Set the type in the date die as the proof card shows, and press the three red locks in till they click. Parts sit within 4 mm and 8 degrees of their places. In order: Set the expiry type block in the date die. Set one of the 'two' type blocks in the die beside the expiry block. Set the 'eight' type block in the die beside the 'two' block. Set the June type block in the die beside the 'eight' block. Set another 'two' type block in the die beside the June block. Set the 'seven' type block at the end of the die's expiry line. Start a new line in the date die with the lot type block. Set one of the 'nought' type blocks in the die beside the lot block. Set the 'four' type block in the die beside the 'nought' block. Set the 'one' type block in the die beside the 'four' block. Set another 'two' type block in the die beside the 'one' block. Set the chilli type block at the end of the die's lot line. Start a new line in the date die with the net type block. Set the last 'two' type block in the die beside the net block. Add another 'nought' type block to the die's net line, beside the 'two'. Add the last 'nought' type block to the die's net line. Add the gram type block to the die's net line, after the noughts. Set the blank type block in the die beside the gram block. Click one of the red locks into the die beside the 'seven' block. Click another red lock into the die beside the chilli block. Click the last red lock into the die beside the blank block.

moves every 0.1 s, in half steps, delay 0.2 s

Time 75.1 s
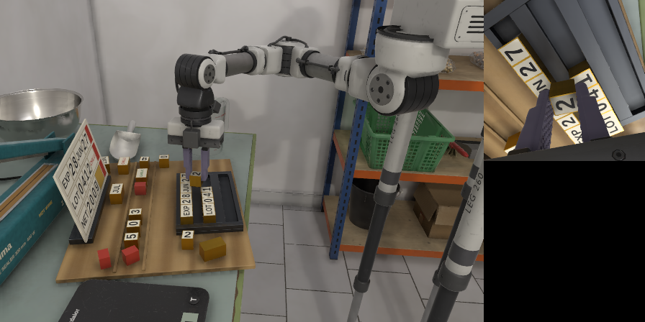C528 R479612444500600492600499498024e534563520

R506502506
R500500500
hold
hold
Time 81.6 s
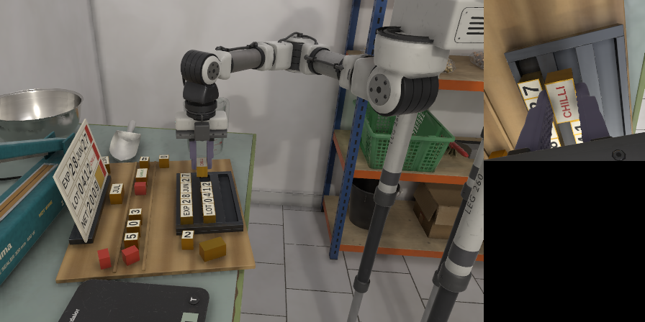C528 R480613454500600500599500514024e539561523

hold
hold
R501516498
R499530497497500501500
R499536497
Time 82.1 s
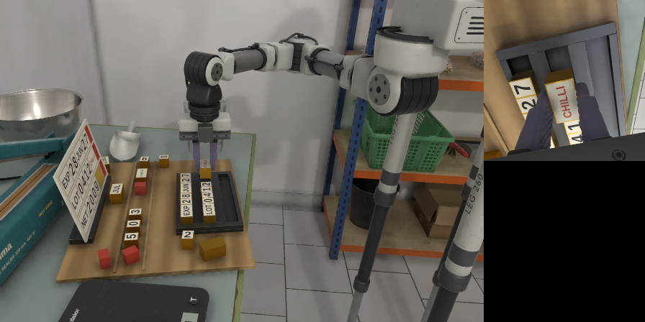C528 R480614454500600500599500514024e539561523

R499530497
R502522497500498500500
R500516496500498500511
hold
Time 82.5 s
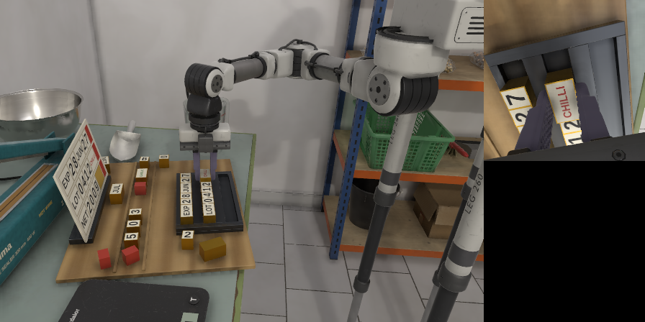C528 R480620453500600499599500514024e539566523

R499504497
hold
hold
hold
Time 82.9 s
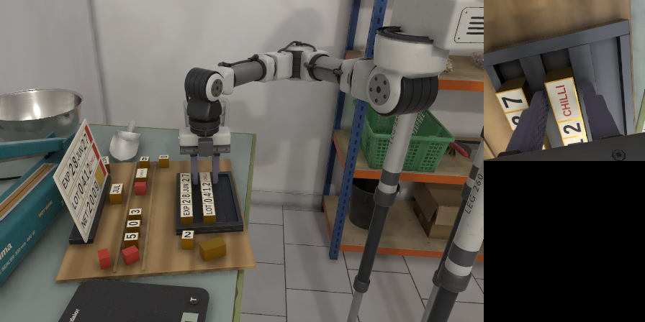C528 R480621453500600499599500515035e539566523

R499480502500502500500
R496458502500508500503
R482436506500534500500e493464500
R465432511499562502500e489460498
R445442517497584501500e483464494
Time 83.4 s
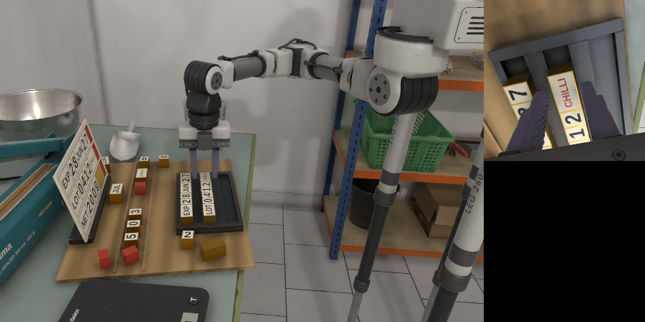C528 R479614453500600499600500506035e538563523

R434462520496596502500
R427480523496602502500
R424494524495602504500
R425500522493602503500e478502486
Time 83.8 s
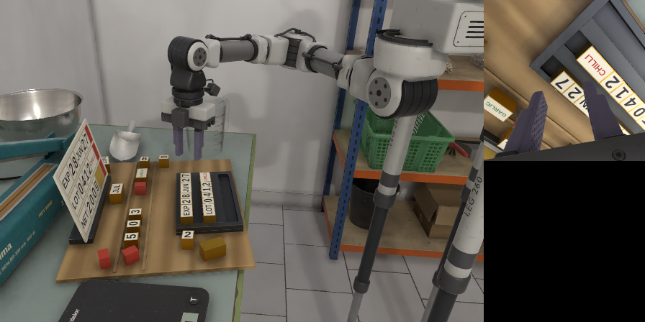C528 R467605457496600498584502445038e534558521

R425502522492602502500e478496486
R425500522492602502500
R426502525491602504500
R425500522489602503500e474504481
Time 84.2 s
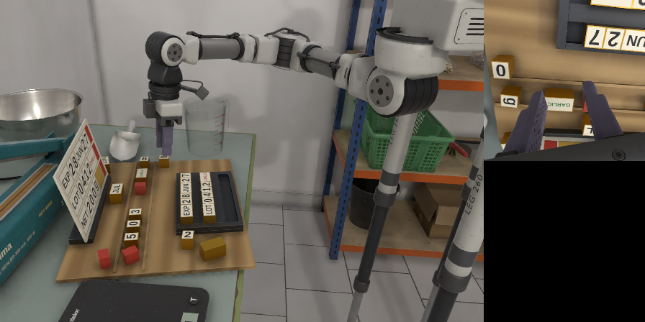C528 R452605462492600496528499404038e529558517

R425502522487602502500
R425500522486602501500
R425500522486602501500e469506474
R427500523486602501500e469498474
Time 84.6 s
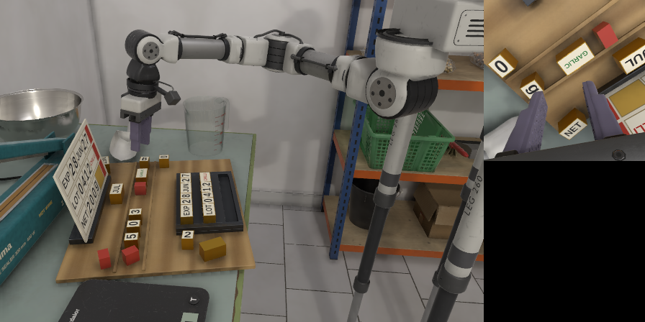C528 R437605466488599495459490409038e523559513

R427500523485598502500e470498472
R427502523485582502500e470506469
R431502521489560503500e469504467
R447528517493534503500e476514474
